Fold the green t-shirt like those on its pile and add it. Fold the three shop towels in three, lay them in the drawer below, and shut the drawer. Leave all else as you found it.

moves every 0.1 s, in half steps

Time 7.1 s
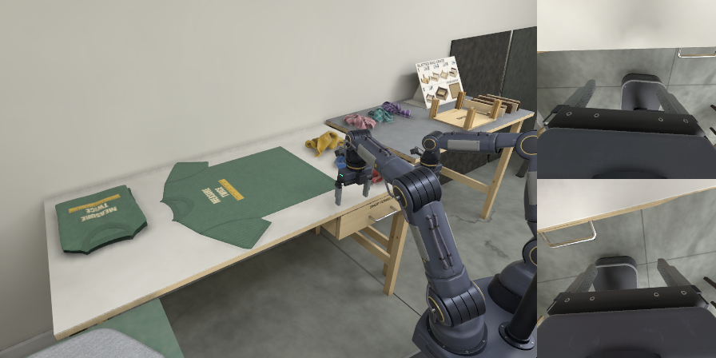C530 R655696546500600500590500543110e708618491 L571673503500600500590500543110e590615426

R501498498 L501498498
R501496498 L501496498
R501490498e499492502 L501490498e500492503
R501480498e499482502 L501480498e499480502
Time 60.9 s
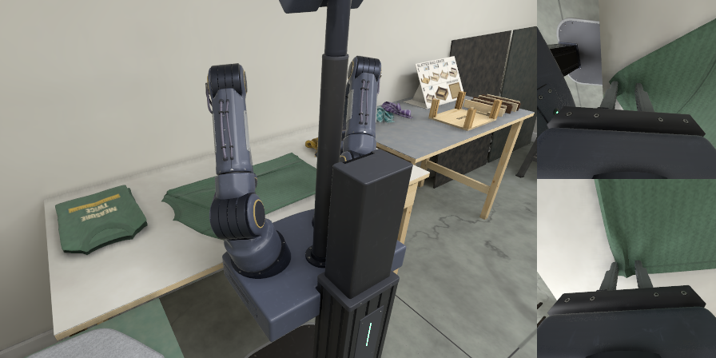C530 R567693568500600500447500585030e577567529 L478693474500600500447500585031e473557467

R498504499 L498504503
R498504499498500499496 L496506502500500500496
R497504500 L496506502
R497504500498500499495 L496506502502500501495
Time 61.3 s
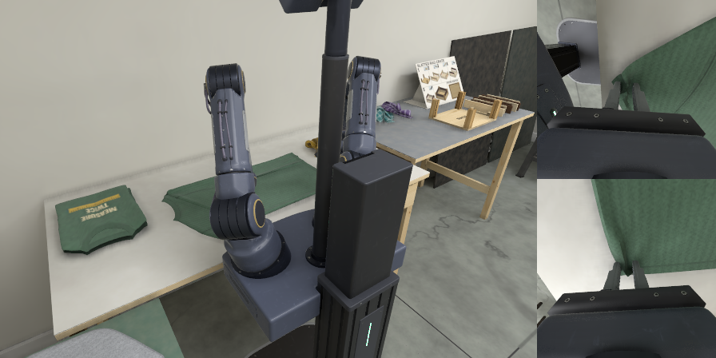C530 R567693568500600501447500585017e576567530 L477693475500600500447500585016e472557467

R496504502 L498506503
R497504500499500502495 L496506502500500500496
R497504500 L496506502
R497504500500500500497 L496504502500500500496
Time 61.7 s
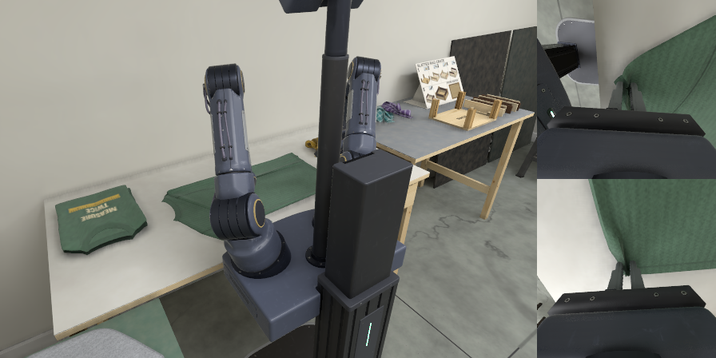C530 R566693569500600500447500585012e577567530 L477693476501600500447500585013e471557467

L498504503
R497504500500500500497 L498506503502500501497
R496504502 L496506505
R497504500
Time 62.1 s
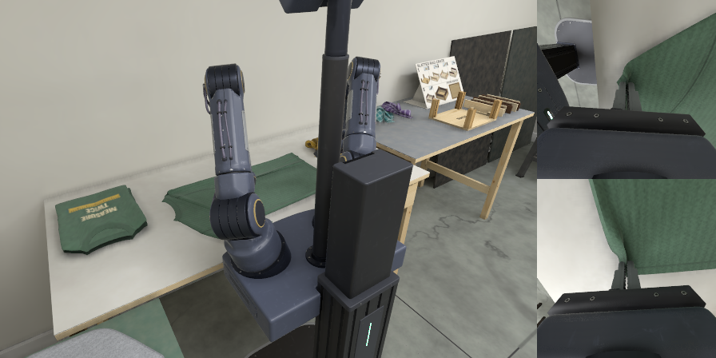C530 R566693569500600500447500585003e576568530 L477693476500600500447500585003e471557467

R496504502 L495506503
R495504503
R496504505 L496506505
R498504503 L496506505
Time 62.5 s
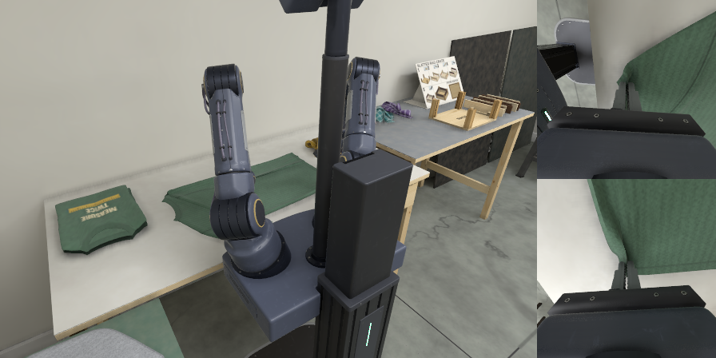C530 R565693570500600500447500585003e576568531 L476693477500600500447500585003e470558467

hold
hold
hold
R497498500498500499500 L497490500500500500500
R497492500497500498500 L496472502498500499500
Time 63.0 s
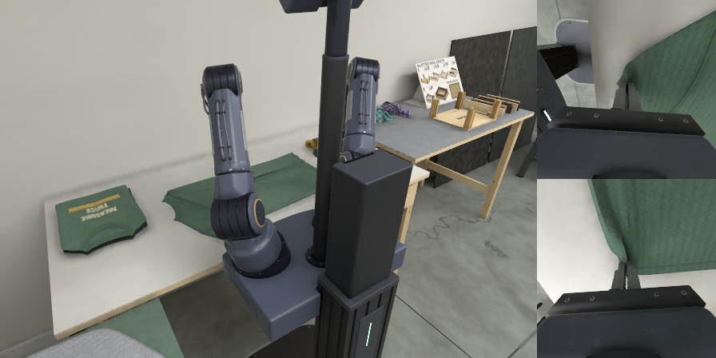C530 R565693570500600500447500585003e576568531 L476693477500600500447500585003e469557466

R499488502495500496500 L493460502
R500484500495500496500 L493454502498500499500
R500482500495500496500 L494452505497500498500
R499482502494500495500 L491452508
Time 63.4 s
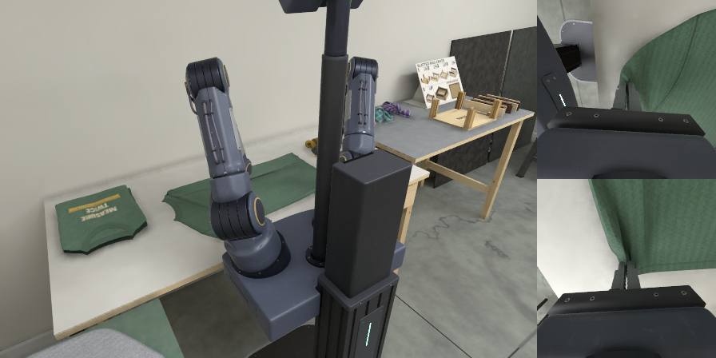C530 R565690571503600496447505585003e575567530 L475683479502600498447503585003e462551454

R498482503494498495500 L489452514497500498500
R496482505494498495500 L489450517
R495484503492500497500 L486448522496500499500
R495484506492500497500 L481448528496500499500
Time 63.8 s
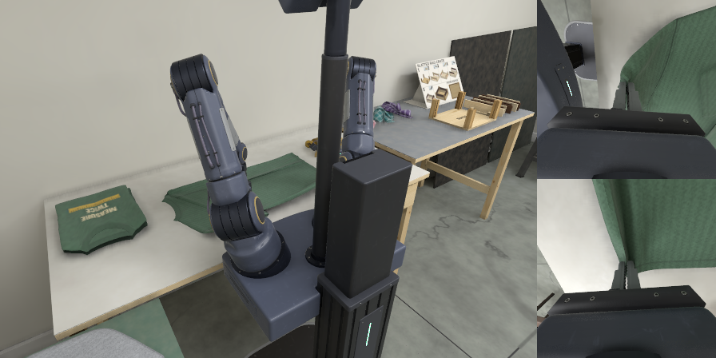C530 R564687572506599491447511584003e573567530 L472672483503600496447505585003e457548444

R494486508492500494500 L476452534497500498500
R493486509492500494500 L475452539497500498500
R491486511491500495500 L471456543495500496500
R492486514491500495500 L469458549
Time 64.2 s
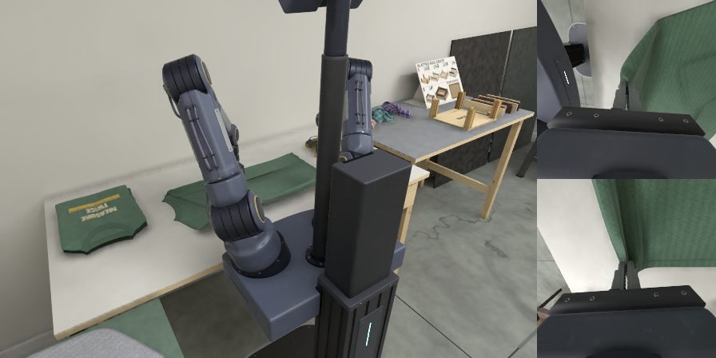C530 R563684575510598484447519583003e570569532 L466662492505600493447509584003e454548441

R490490513491500493500 L467464553496500499500
R489490514491500493500 L463470557494500498500
R491492515491500493500 L459478562495500496500
R491494515489500494500 L460484565497500498500
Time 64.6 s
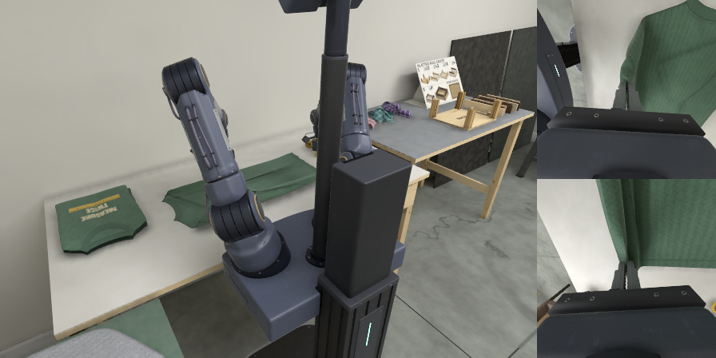C530 R561682578514596478448526581003e566573536 L459655503507599489447513584003e451551447

R489496514489500494500 L461490563497500498500
R488496516492500494500 L461496563497500498500
R491498515492500494500 L459506562497500498500
R491500515489500494500 L459514562496500499500
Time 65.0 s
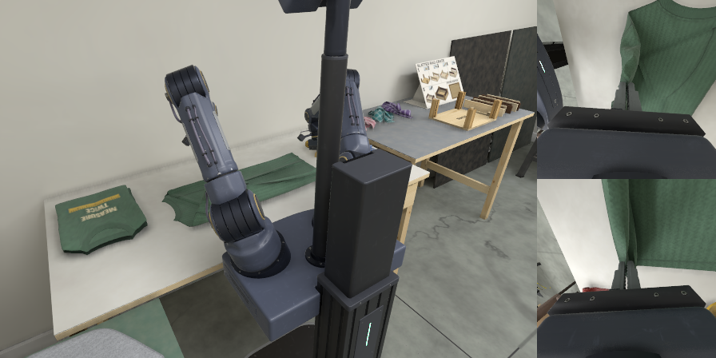C530 R558681582519594471450535579003e563578540 L450654518509599487448516584003e449558459

R490504513489500494500 L462520562496500499500
R490506513492500494500 L466522557497500498500
R491506511492500494500 L466530550497500498500
R493506509492500494500 L469536547497500498500
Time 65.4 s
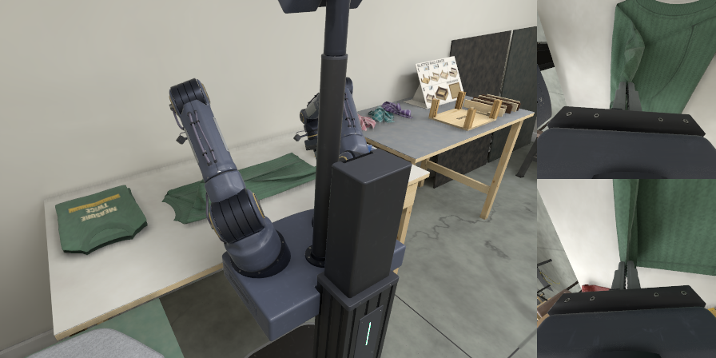C530 R556683586524590463452544576003e559586544 L441659532511598483448521583003e446570471

R493508509491500495500 L471542543497500498500
R494508508491500495500 L475542539497500498500
R496508505492500494500 L480544532
R496510505492500494500 L481546528498500499500
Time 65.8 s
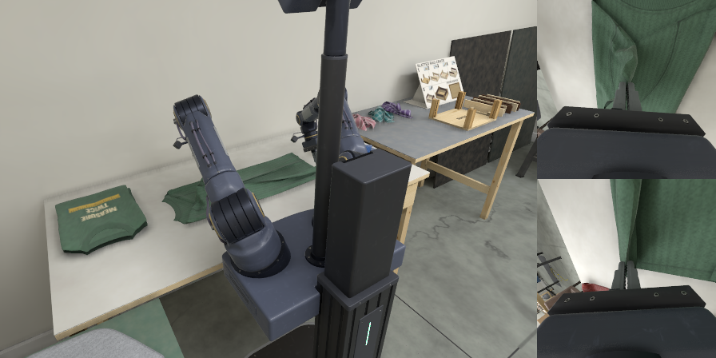C530 R554685588527587458453550573003e555593547 L435668540513597480448524582003e444583482

R496510502492500494500 L484546520497500498500
R497510500494500495500 L489544514497500498500
R499508502494500495500 L493544512
R500508500492500497500 L494540508498500499500
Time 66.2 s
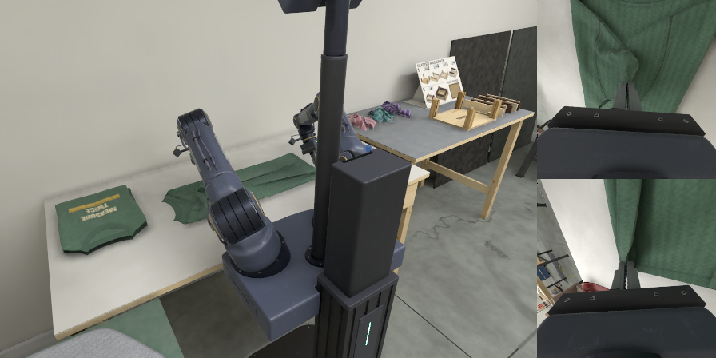C530 R554687589531583453456556570003e553601550 L432679546514596478449527582003e443595487

R498508499494500498500 L496538505
R498506499495500496500 L496536502498500499500
R500506497495500496500 L496534502498500499500
R501506496495500496500 L497528500498500499500
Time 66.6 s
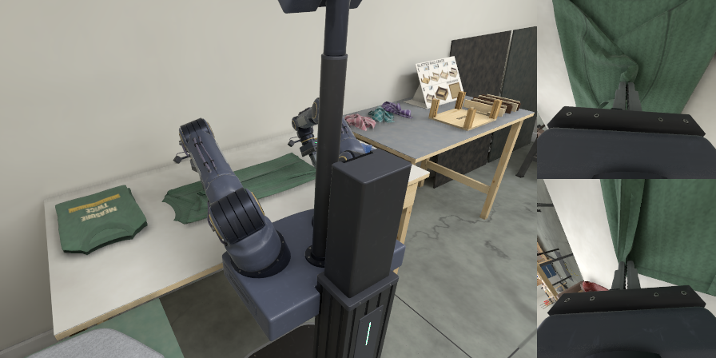C530 R553689589532580449457560567003e551606551 L431687547515596476449529581003e443604490

L500516497
hold
hold
hold
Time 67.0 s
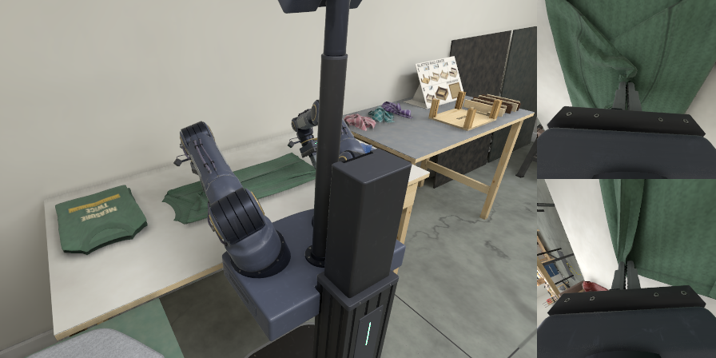C530 R554690589533579448458562567003e551608551 L431690547516596476449529581003e443605491

hold
hold
hold
L500500497
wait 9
R500496500506500505506 L500498500503500502507
R499494502514500508513 L500498500506500505516
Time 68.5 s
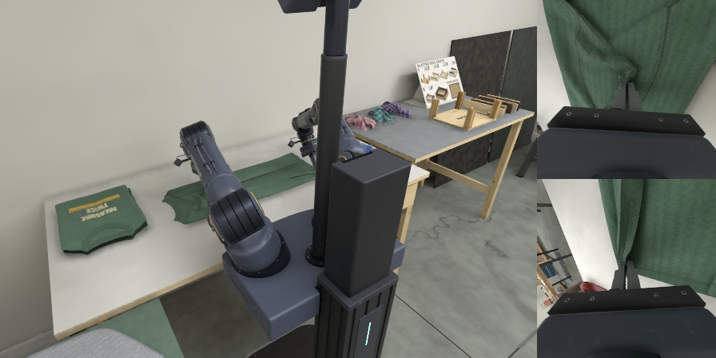C530 R554690589531581451456558568003e551606551 L431690548514596477449527582003e443605491

R498492499515500509500 L499498502508500503500
R496492499515500509515 L498498503508500503522
R496496502517500511500 L496500505509500505500
R495498503517500511500 L495498506511500506509
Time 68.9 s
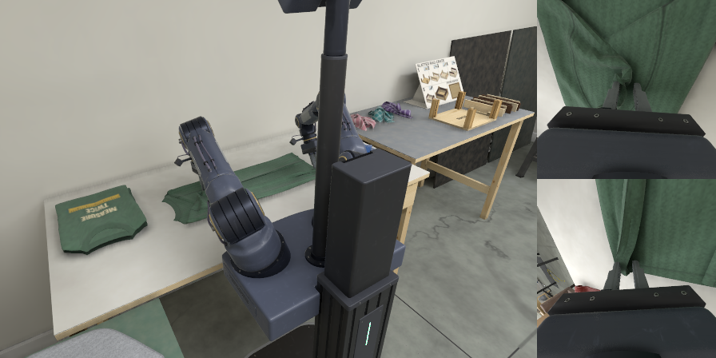C530 R553689590525589461452546575021e555596548 L431690549511598483448520583026e443601489

R494500508515500509500 L494498511512500507500
R490500513515500509503 L492498517512500507500
R489500517518500509500 L490500523512500507500
R486500517518500509500 L489500524512498507503
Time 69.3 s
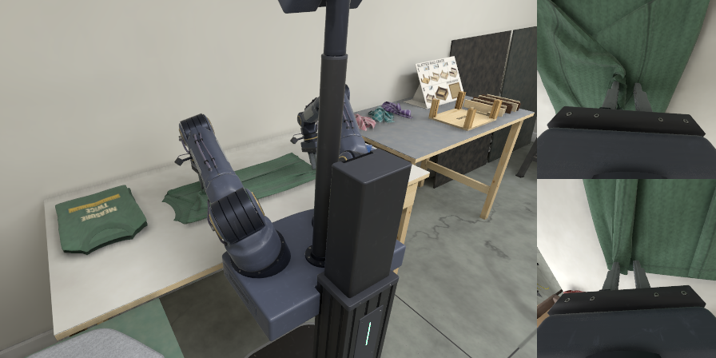C530 R551689594518594472450533580024e557591547 L429690553506599492447510584029e444599489

R485498519515500509500 L490500523512498507500e499506502
R487498520515500509503 L490500523511500509500e497506500
R489496517515500509500 L492496519512500507500e500500503
R490492513514500508503 L493492515511500506504
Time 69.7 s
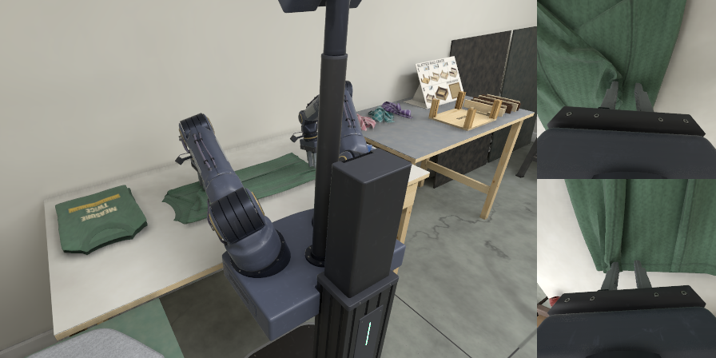C530 R548689598511598483448520583030e559588545 L427689558500600500446500584033e444598489

R493482509511500506500 L493482512509500505500
R491468508511500506503 L495470513509500505500
R489460507509500507500 L494460511508500506500
R491456508508500506500e499474484 L497456508508500506504
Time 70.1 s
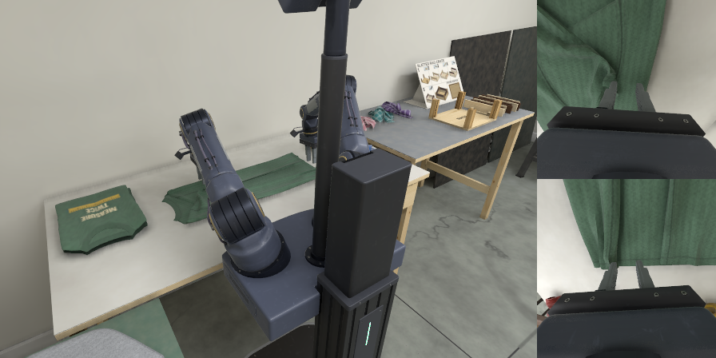C530 R546683600506599490447512584033e562583543 L425683562496600506447493584037e445594488

R492456507508500503500 L500456503508500503500
R492458504506500502504 L502458501
R492458504505500504500 L506458499
R490460503 L511458496500500500503
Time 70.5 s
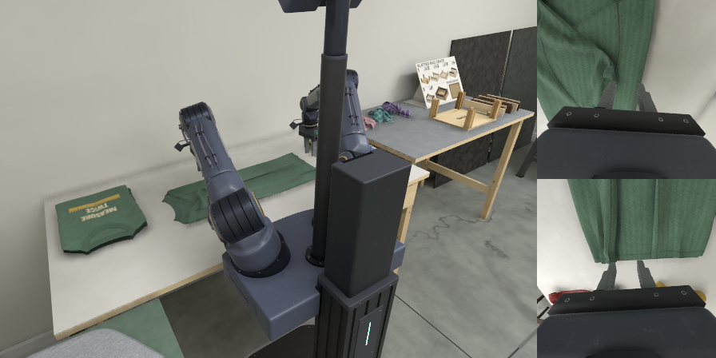C530 R544674602504600494446507584037e562577539 L426674562495599509447490584040e446588486

R492460501502500501500 L513456493
R490460503503500500504 L517456491498500499500
R490458503503500500500 L519456489
R489456501503500502500 L524454488498500499503
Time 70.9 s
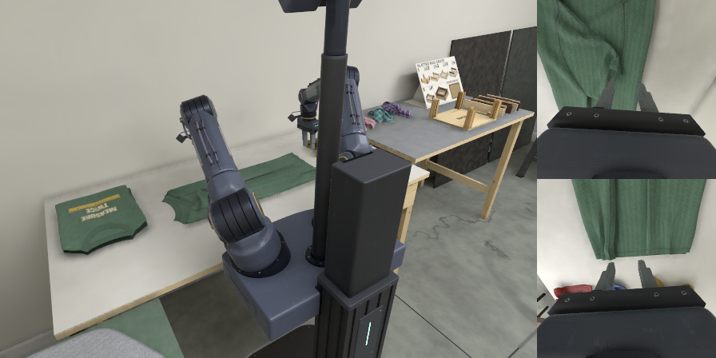C530 R542665603503600496446505584041e562574537 L430664561496600508447491584043e448583483

R488456499 L527452485
R488456499502500501503 L528452484
R488458499502500501500 L530452481
R487456500503500502500 L534448479498500499503
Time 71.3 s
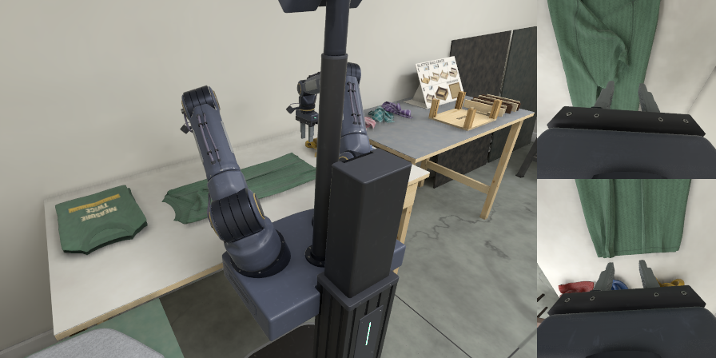C530 R540656603502600497446503584044e562571534 L437654558496600508447491584046e452575479

R487454497 L538448477
R485454496503500500504 L541448476
R485454496503500500500 L542448475
R488452496503500502500 L545446472498500499504
